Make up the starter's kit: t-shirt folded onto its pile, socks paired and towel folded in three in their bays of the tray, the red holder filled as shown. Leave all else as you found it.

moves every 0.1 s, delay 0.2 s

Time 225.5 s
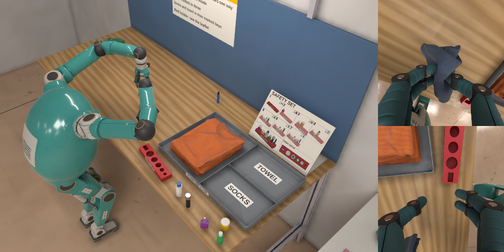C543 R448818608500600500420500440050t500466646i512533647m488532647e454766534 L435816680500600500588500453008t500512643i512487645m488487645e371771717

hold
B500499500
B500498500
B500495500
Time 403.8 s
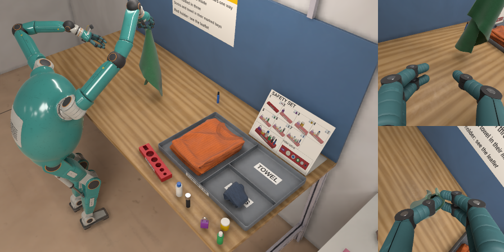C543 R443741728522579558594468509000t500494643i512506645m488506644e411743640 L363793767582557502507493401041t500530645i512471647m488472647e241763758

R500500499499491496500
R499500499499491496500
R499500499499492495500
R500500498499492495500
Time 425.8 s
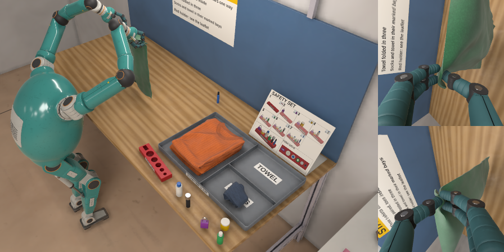C543 R436752702547571553436569465000t500494643i512505644m488508645e425748609 L404748745564571529449568447000t500507643i512491645m488490646e309743759

hold
hold
hold
hold
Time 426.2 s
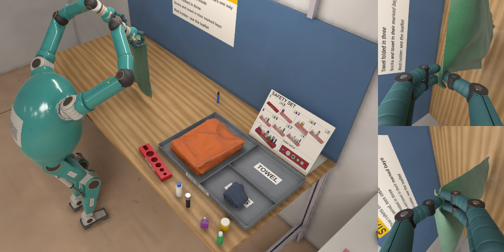C543 R436752702547571552437569465000t500494643i512505644m488508645e425748609 L404748745564571529449568447000t500507643i512491645m488490646e309743759

hold
hold
hold
hold
hold
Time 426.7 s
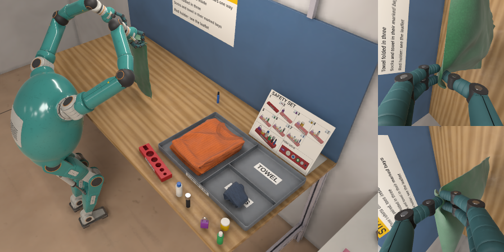C543 R436752702547571553437569465000t500494643i512505644m488508645e425748609 L404748745564571529449568447000t500507643i512491645m488490646e309743759

hold
B497498500
B488493501
R499499498501500500500 B478487502
L497498495501500499500 B468482502
R498498495 B459477502
L499499498 B452473503
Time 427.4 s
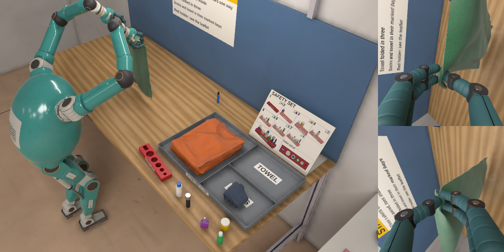C543 R434752699547571553437568464000t500494643i512505644m488508645e423748604 L402748742564571529449567446000t500507643i512491645m488490646e306743754

B448470504
B446469504
B445468504
B446469504
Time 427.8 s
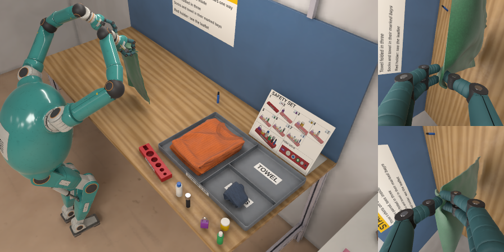C543 R423752678547570553437569464000t500494643i512505644m488508645e414748583 L391748720564571530450568446000t500507643i512491645m488490646e295743733

B450471503
B456475503
L501501502 B463479502
B472484502
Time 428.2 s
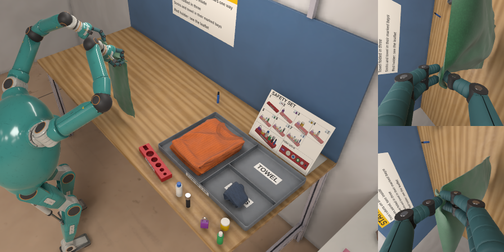C543 R412751653546570554437569464000t500494643i512505644m488508645e403748559 L379747695564570531451568446000t500507643i512491645m488490646e283743707

B481489501
B491495501
hold
hold
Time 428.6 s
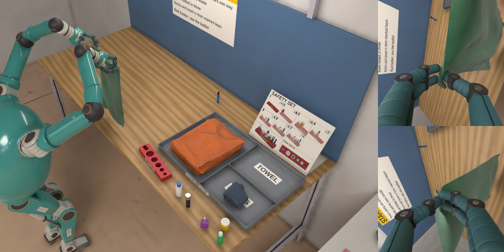C543 R405751639546570555438569463000t500494643i512505644m488508645e398748546 L373747681564570531451568446000t500507643i512491645m488490646e277743693

hold
hold
hold
hold
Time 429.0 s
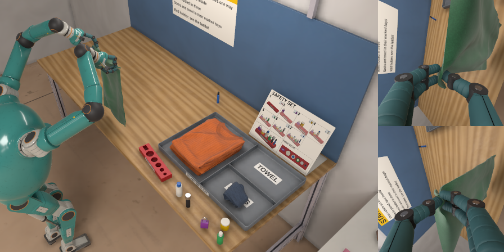C543 R406752641546571554438569463000t500494643i512505644m488508645e398748546 L373748683564571531451568445000t500507643i512491645m488490646e277743693

hold
hold
hold
hold
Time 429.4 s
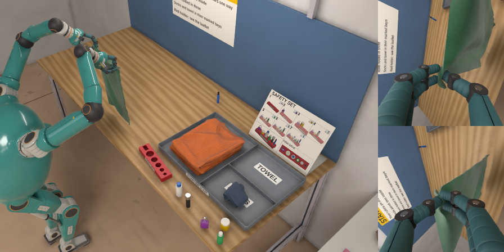C543 R405752640546570554438569463000t500494643i512505644m488508645e398748546 L373748682564571531451568445000t500507643i512491645m488490646e277743693

hold
hold
hold
hold
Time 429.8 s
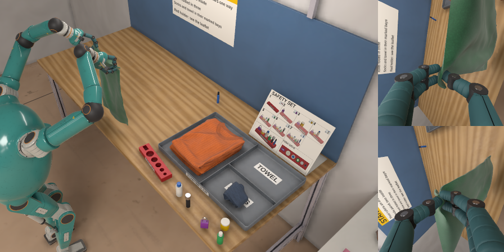C543 R405752640546570554438569463000t500494643i512505644m488508645e397748546 L373748682564571531451568445000t500507643i512491645m488490646e277743693

hold
hold
hold
hold
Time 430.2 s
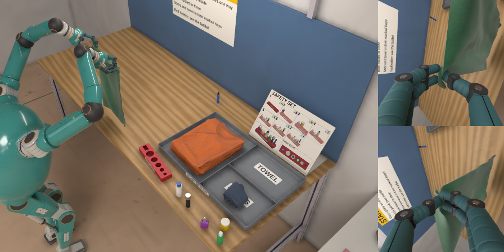C543 R405752640546570554438569463000t500494643i512505644m488508645e398748546 L373748682564571531451568445000t500507643i512491645m488490646e277743693

hold
hold
hold
hold
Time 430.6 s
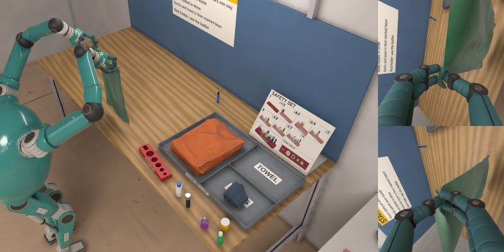C543 R405752640546570554438569463000t500494643i512505644m488508645e398748546 L373748682564571531451568445000t500507643i512491645m488490646e277743693

hold
hold
hold
hold
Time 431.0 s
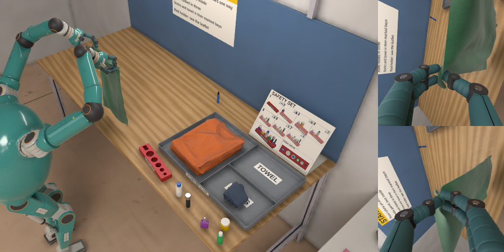C543 R405752640546570554438569463000t500494643i512505644m488508645e398748546 L373748682564571531451568445000t500507643i512491645m488490646e277743693

hold
hold
hold
hold
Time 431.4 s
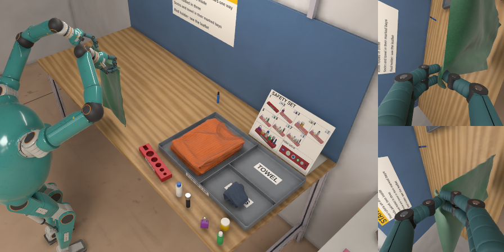C543 R405752640546570554438569463000t500494643i512505644m488508645e398748546 L373748682564571531451568445000t500507643i512491645m488490646e277743693

hold
hold
hold
hold
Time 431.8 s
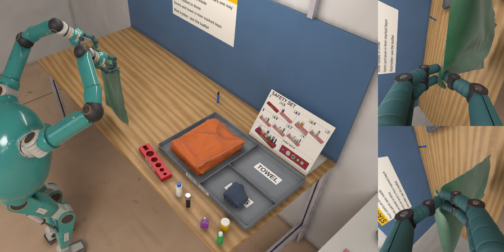C543 R405752640546570554438569463000t500494643i512505644m488508645e398748546 L373748682564571531451568445000t500507643i512491645m488490646e277743693

hold
hold
hold
hold
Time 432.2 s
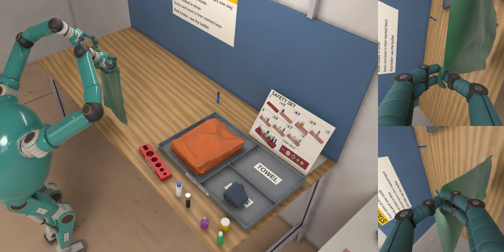C543 R405752640546570554438569463000t500494643i512505644m488508645e398748546 L373748682564571531451568445000t500507643i512491645m488490646e277743693

hold
hold
hold
hold
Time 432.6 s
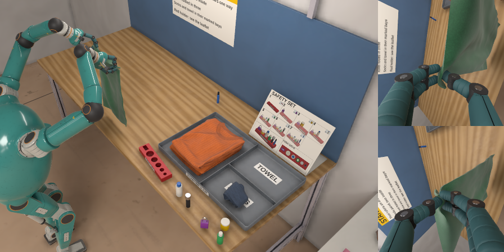C543 R405752640546570554438569463000t500494643i512505644m488508645e398748546 L373748682564571531451568445000t500507643i512491645m488490646e277743693

hold
hold
hold
hold
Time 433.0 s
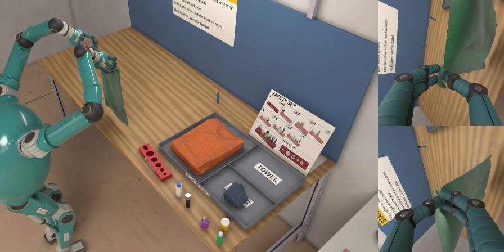C543 R405752640546570554438569463000t500494643i512505644m488508645e398748546 L373748682564571531451568445000t500507643i512491645m488490646e277743693

R498501498 L498501498
R496502497 L496503497
R493504495 L493505495
R491505493 L491506493
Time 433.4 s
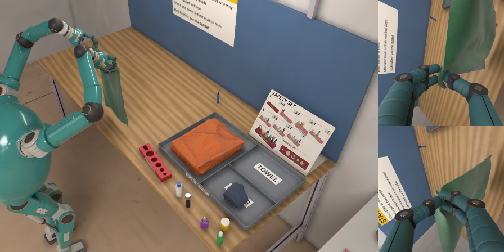C543 R405752640546570554438569463000t500494643i512505644m488508645e398748545 L373748681564571531451568445000t500507643i512491645m488490646e276743693

R491506493 L491507492
R491506492 L491507492
R490507492 L490507493
R490506493 L490508492
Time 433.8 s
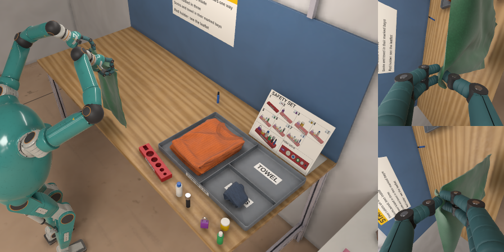C543 R402754637546570555438569463000t500494643i512505644m488508645e398749543 L369750679564570531451568445000t500507643i512491645m488490646e274743694

R490506493 L490508492
R490506492 L491507493
R490507492499500501500 L491507492
R491507492 L490508492
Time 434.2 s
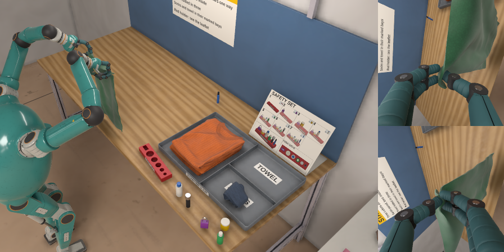C543 R397757634546570555438569463000t500494643i512505644m488508645e398749540 L365754675564570531451568446000t500507643i512491645m488490646e271744695

R491506492 L490507492
R490506493 L490507492
R491506493 L491506492
R492505494 L492506494
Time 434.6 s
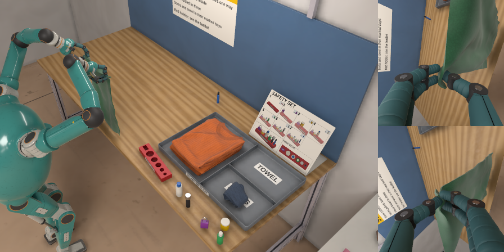C543 R393760630545571554437569463000t500494643i512505644m488508645e399750538 L360757672564570531451568445000t500507643i512491645m488490646e268745696

R494504495 L494505496
R496503497 L497504497
R501504501 L502504500
R506505505 L506505505
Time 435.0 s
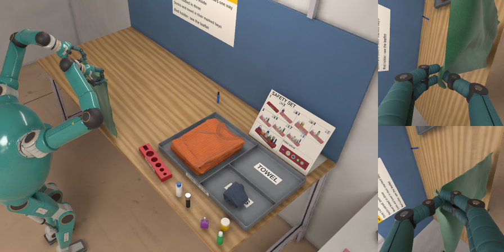C543 R390762627546571554438569463000t500494643i512505644m488508645e399750536 L357760669564570531451568445000t500507643i512491645m488490646e266745697

R512507509 L511507509
R515509512 L515509512e504503501
R516511513e504507503 L516511513
R517511513e502504503 L516510513
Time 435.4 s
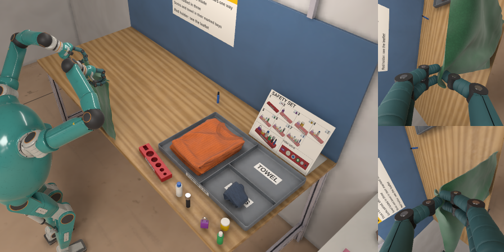C543 R392764629545571554437568463000t500494643i512505644m488508645e400751537 L359762671564571531451568445000t500507643i512491645m488490646e267747697

R517510514e503506505 L517510514
R517511514e504508506 L517511515
R517510514 L518510514
R518509513 L517510514
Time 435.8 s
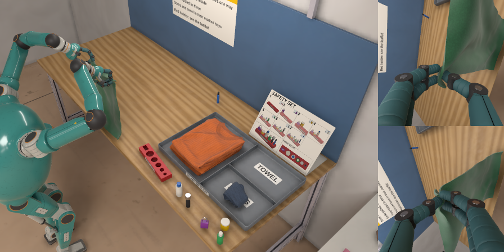C543 R399769635545571554437568463000t500494643i512505644m488508645e401754539 L367767677563571531451568445000t500507643i512491645m488490646e270749698

R518510514 L517510514
R517510514 L517510514
R517511513 L517510514
R517511513 L517511513
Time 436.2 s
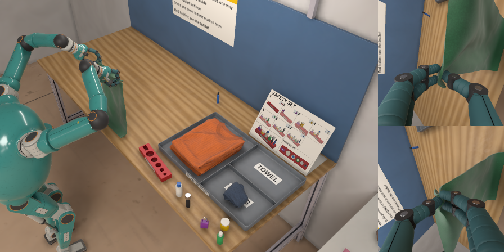C543 R407773642545571554437568462000t500494643i512505644m488508645e402757543 L374771683563571531451568445000t500507643i512491645m488490646e274752699

R516511513501500499500 L516511512
R516512512 L515512513
R516513512 L515513513
R516514512501500500500 L516514512501500499500
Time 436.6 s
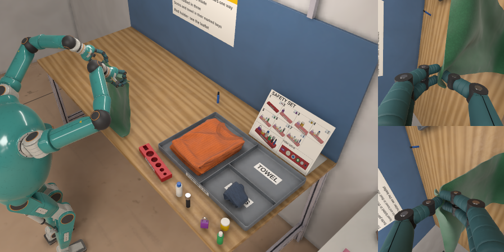C543 R415778647545571554438569463000t500494643i512505644m488508645e404761546 L382776689564571531451568445000t500507643i512491645m488490646e278755700

R515514512 L516514512
R515515512501500499500 L515515512
R515515512 L514516512
R514516512 L514515512501500499500
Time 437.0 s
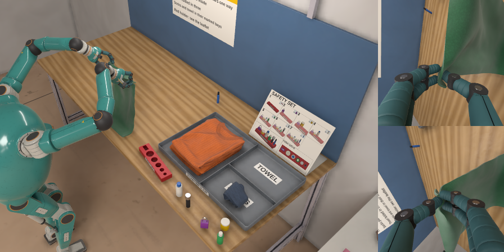C543 R422784653545570555438569463000t500494643i512505644m488508645e405765550 L389782694564570531452569446000t500507643i512491645m488490646e283759700

R514516511501500499500 L514516512
R515516511 L514516511500500499500
R514516511e500506507 L514516511500500499500
R513517511501500500500 L514517511
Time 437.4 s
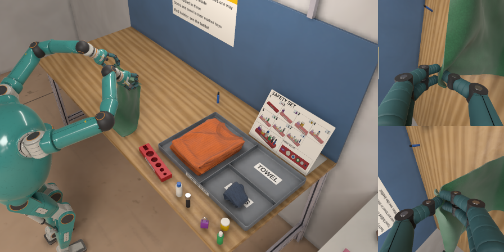C543 R428791658546569555439570464000t500494643i512505644m488508645e405769553 L396789700564570532452569446000t500507643i512491645m488490646e287763700

R514517510 L513517511501500499500
R514518510501500499500 L513517511
R513516510 L513517511501500498500
R512517510502500499500 L513518510
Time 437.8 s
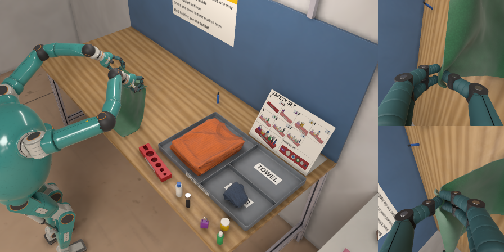C543 R435799663546569556439570464000t500494643i512505644m488508645e406773557 L402796705565569532453570446000t500507643i512491645m488490646e291767700

R512518510502500499500 L512518510501500498500
R513519509502500499500 L512518509
R512519509501500499500 L512518509501500498500
R512519509501500498500 L511519510
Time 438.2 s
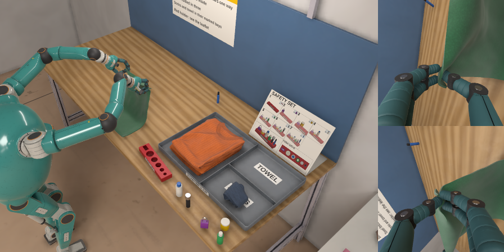C543 R440806668547567557440572465000t500494643i512505644m488508645e406778560 L408804709567567533454571447000t500507643i512491645m488490646e294772699

R511520509502500498500 L511520509501500498500
R511519509 L511520509
R511519509502501499500 L512520509501500498500
R512519509 L511519510
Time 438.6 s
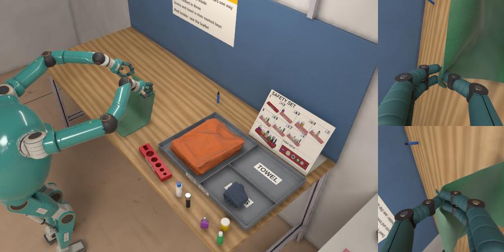C543 R446815672548565559441574467000t500494643i512505644m488508645e405783564 L413813714568565534456573448000t500507643i512491645m488490646e298778698

R512520509501500499500 L511520509501500498500
R511520509502500498500 L511519509
R511520509 L511520509501500498500m500515493
R512519508501500499500 L511519509
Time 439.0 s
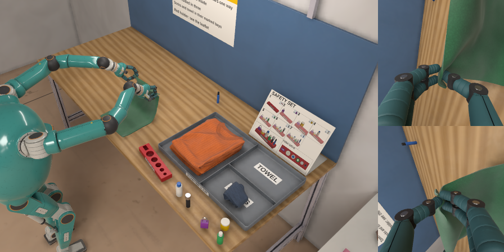C543 R451823676549563560442575468000t500494643i512505644m488508645e404789568 L418821718570563534458575448000t500507643i512491645m488489646e302783697

R512519509502500499500 L511519509501500499500
R511519509502500498500 L512518509501500498500
R510518508 L511518508501500498500
R509515507501500499500 L509516507
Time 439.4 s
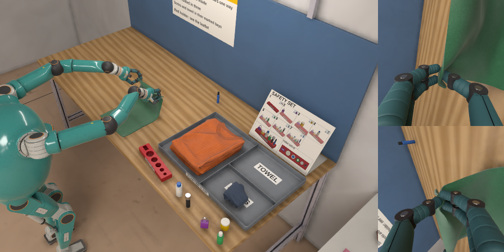C543 R456832680550561561443577470000t500494643i512505644m488508645e402795574 L423830722571561535459576449000t500507643i512491645m488490646e307789693

R507512505 L507512506501500499500
R505509503501501499500 L505508504
R503504502 L502504502
hold
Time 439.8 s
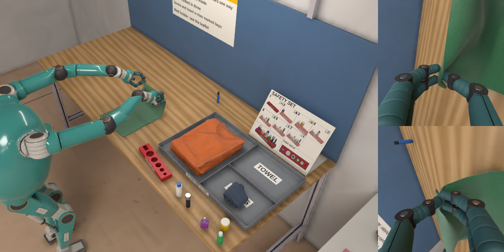C543 R460839683551560562445578471000t500494643i512505644m488508645e398799579 L428837725572559535461577450000t500507643i512491645m488490646e312795689

hold
hold
hold
R498500499499500501500 L498500498
